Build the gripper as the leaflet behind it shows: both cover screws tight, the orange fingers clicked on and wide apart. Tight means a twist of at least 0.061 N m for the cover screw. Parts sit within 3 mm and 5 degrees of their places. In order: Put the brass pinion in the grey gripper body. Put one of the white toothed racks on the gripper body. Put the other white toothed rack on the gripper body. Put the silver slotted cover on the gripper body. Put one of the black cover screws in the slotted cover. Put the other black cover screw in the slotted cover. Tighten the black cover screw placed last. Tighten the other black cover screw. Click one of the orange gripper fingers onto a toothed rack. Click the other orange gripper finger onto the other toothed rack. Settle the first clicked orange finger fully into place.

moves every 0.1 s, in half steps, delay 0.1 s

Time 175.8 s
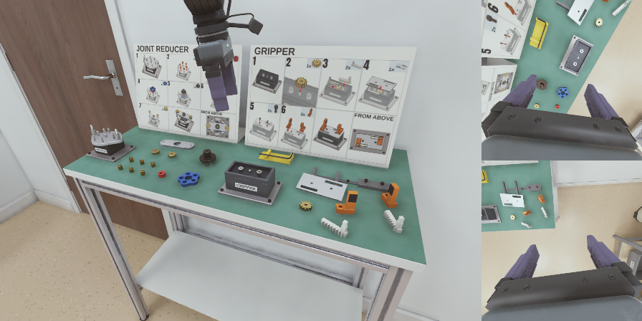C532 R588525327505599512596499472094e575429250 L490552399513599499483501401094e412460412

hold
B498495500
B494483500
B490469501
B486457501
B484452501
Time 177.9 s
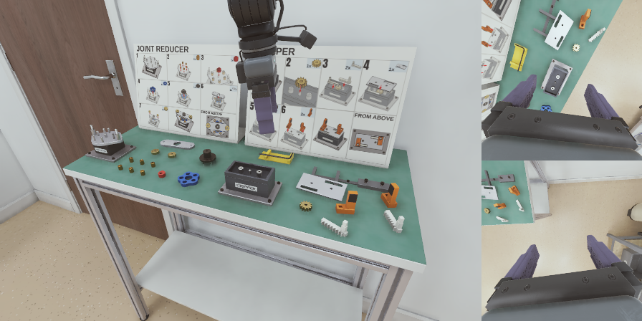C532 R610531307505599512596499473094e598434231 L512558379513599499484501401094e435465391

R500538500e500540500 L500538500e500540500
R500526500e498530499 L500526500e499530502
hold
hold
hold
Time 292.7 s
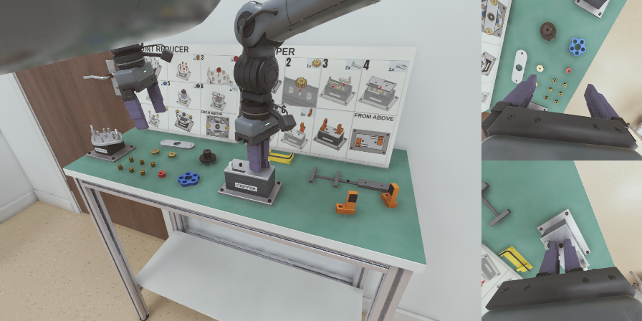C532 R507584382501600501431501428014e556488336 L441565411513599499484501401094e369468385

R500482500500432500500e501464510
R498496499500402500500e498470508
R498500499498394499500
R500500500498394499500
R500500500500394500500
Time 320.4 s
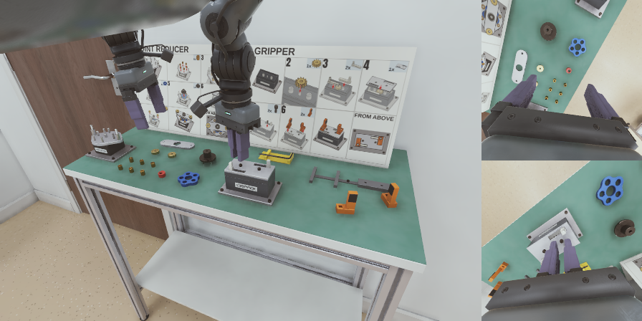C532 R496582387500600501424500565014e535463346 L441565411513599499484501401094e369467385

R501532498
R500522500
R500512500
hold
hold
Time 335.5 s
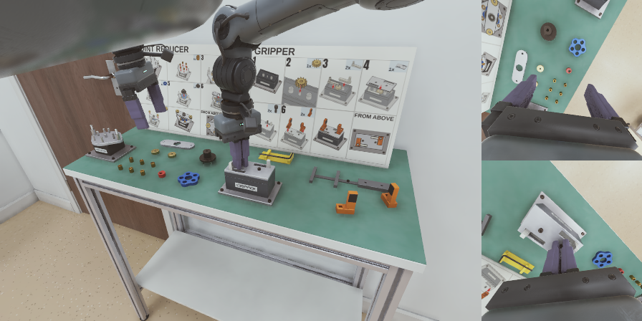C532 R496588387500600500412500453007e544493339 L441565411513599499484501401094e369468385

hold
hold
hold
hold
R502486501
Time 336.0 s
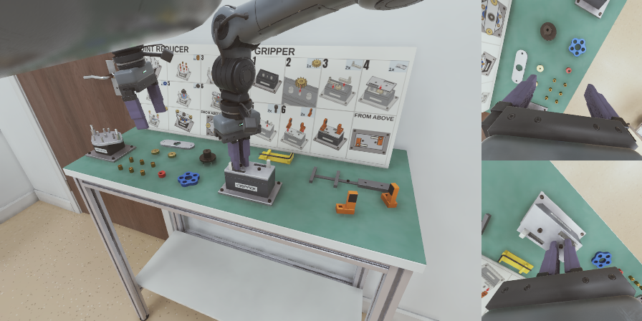C532 R496588387500600500412500452014e544493339 L441565411513599499484501401094e369468385

R500462500e510470506
R500458500500476500500e510452511
R502478501500432500500e503456511
R500496500500404500500e497468510
R498500499500394500500
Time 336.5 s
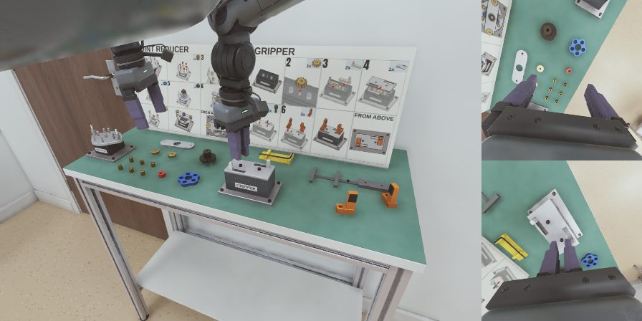C532 R496581387500600501441501419014e545483341 L441565411513599499484501401094e369468385

R500500500500394500500
R502500501500394500500
R500500500500394500500
R500500500501394498500
R500500500501394498500
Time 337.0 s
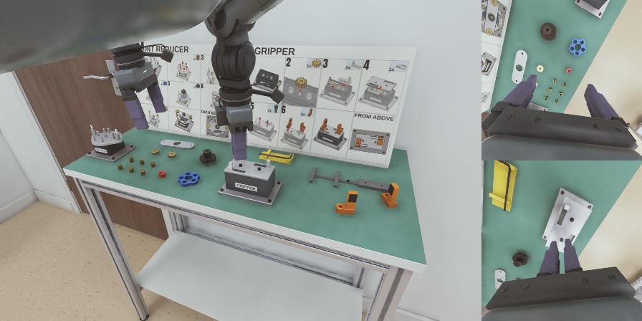C532 R496581387500600501530501404014e544477343 L441565411513599499484501401094e369468385

R500500500498394499500
R500500500498418499500
R500500500500462500500
hold
R503500499500500500500
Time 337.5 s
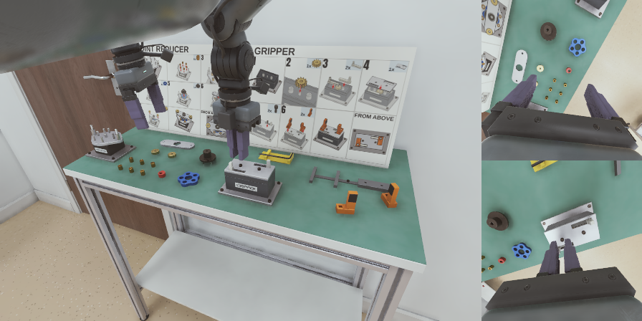C532 R496581387500600500583500445014e540471344 L441565411513599499484501401094e369468385

hold
R506498497503498499540
R518496492508496495540
R534496485514494492540
R547494479518490490540
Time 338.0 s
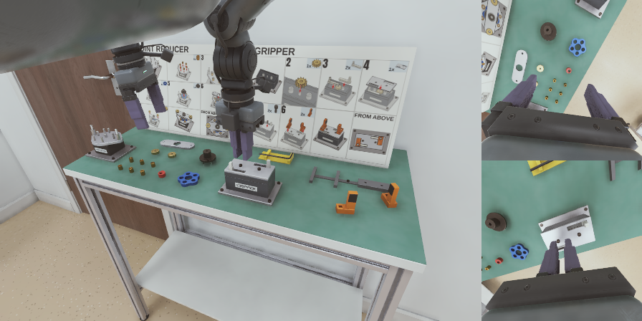C532 R499581386503600505585500447023e543470344 L441565411513599499484501401094e369468385

R559494475522488487540e545470487
R566496471527488486500
R568500468529486487500e560488477
R569500466529486487500e572508468
R568502468529486487500e581528457
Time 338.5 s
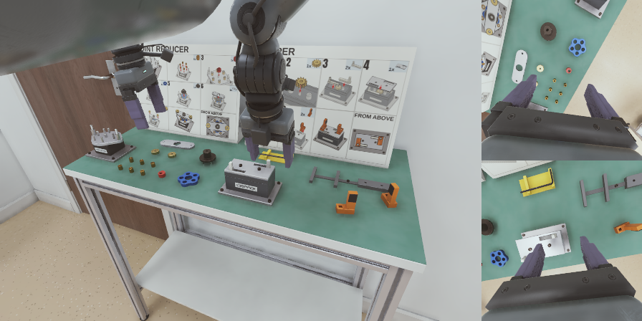C532 R518580377514594532591501459070e561465337 L441565411514599499484501401094e369467385

R567504470529484487500e585538446
R567506470530484488500e586540433
R567506470532486489500e590532423
R558506472527488490500e575518428
R545506478520490493500e545498452
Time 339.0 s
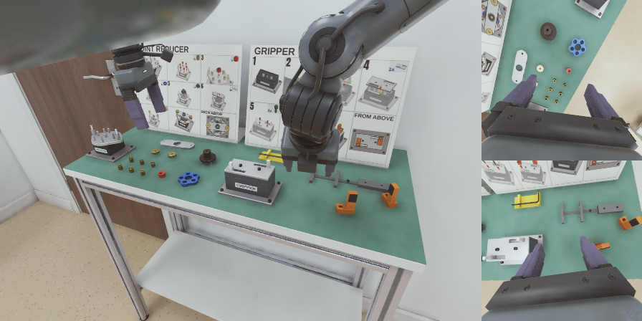C532 R535581369517581557596500471070e581473323 L441565411514599499484501401094e369468385

R532506484518492497500e517482482
R527506486515492497500e529506463
R530506488515492497500e551546421
R536508482518492497500e550570404
R538506483519492495500e533564417
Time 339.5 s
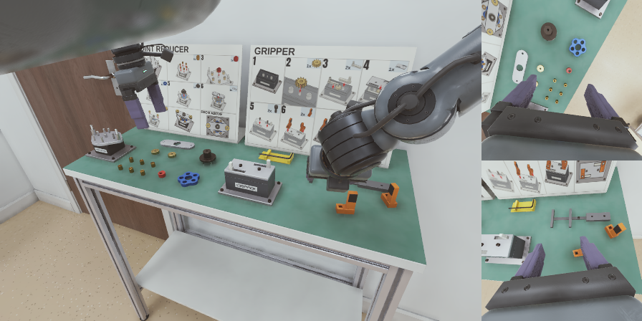C532 R545583364515569571598500479070e595481303 L441565411513599499484501401094e369468385

R536506486519492495500e518550438
R531508491518492497500e510538455
R524506491513494498500e505526468
hold
R502500501
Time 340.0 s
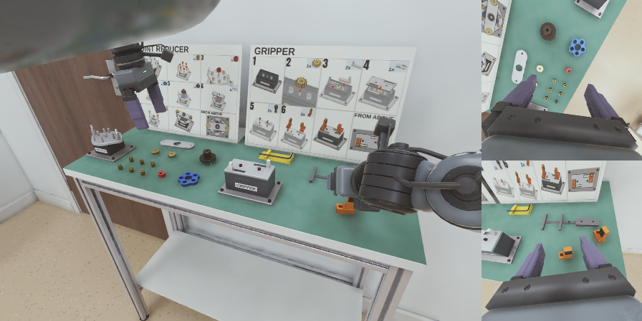C532 R553585360513560579599500484070e598489292 L441565411513599499484501401094e369468385

hold
hold
hold
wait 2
R500506507502500501480e499508497
R502516513e497518494
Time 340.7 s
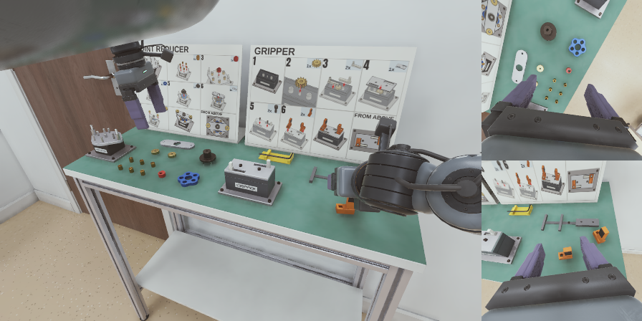C532 R552585361513559580599500484070e598490291 L441565411513599499484501401094e369468385

R501528514e493528491
R503536515e492532490
R501544510500498500500e488538488
R501546503e487540487
R498540499e489538484
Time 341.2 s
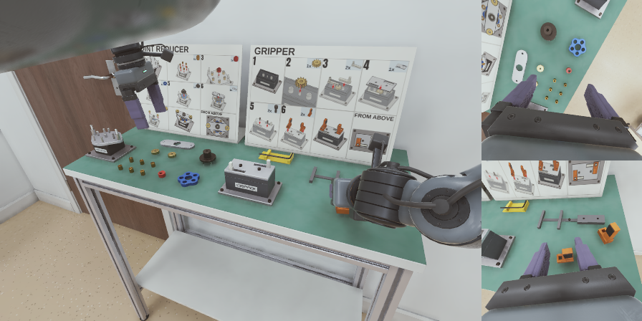C532 R553594364512559580599500485050e596497289 L441565411513599499484501401094e369468385

R498530499e491532483
R501520498e493522484
R502512501e495514488
hold
hold
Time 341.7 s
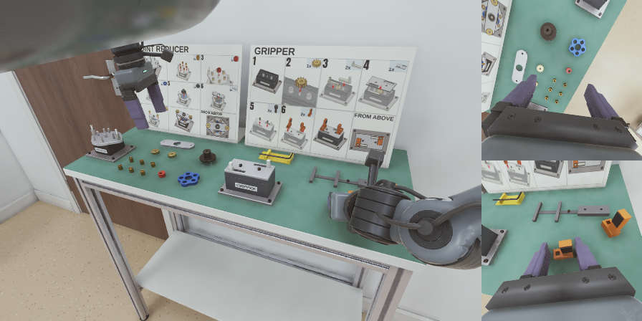C532 R553601365512559580599500485050e593505285 L441565411513599499484501401094e369468385

hold
R501500498500500500460
R501500498500500500460
R500500500500500500460
hold
R500500500500500500461
hold
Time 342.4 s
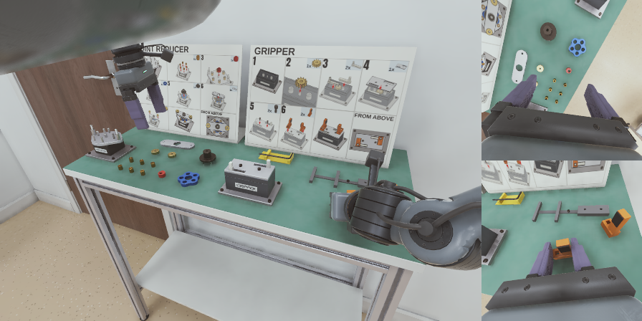C532 R553601364512559580599500485036e593505285 L441565411513599499484501401094e369468385

hold
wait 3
R497490501
R495480501500498500500e507494483
R490470506500494500500e512492472
R482466508500486500500e515488471
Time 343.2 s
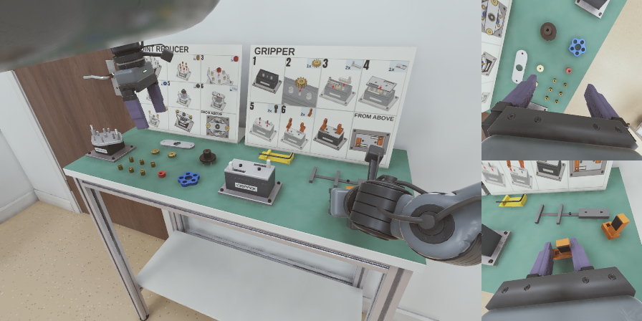C532 R552598365511559580599500486036e594504283 L441565411513599499484501401094e369468385

R469464514499478502500e515484479
R459464518499472502500
R454466519501468503500
R451472520501466503500
R448476521500464500500
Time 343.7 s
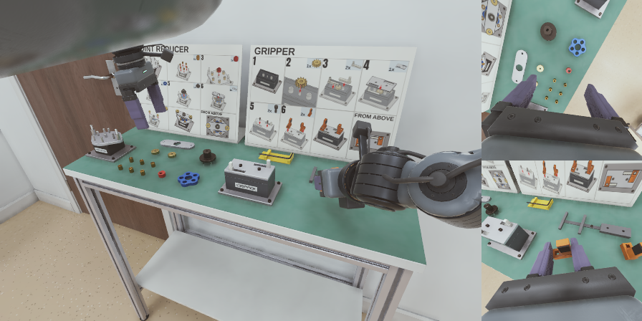C532 R541588369488559580599501514036e598498280 L441565411513599499484501401094e369468385

R446478521500464500500
R447480520499464502500
R449480519499464502500
R449480519499464502500
R449482519499464502500e493480540
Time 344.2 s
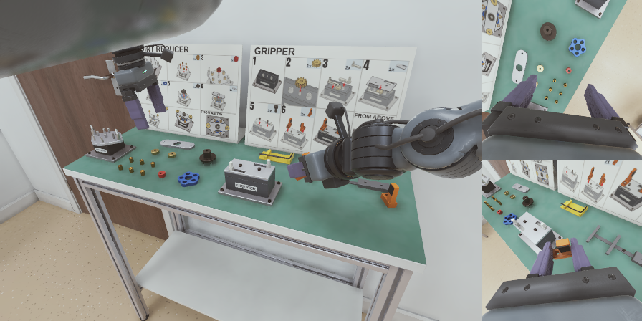C532 R527582374464559572590502544036e598494286 L441565411513599499484501401094e369468385

R450484517499464502500e490478545
R450486517499464502500
R450486514499466502500
R450486514497466501500
R451488515497464501500
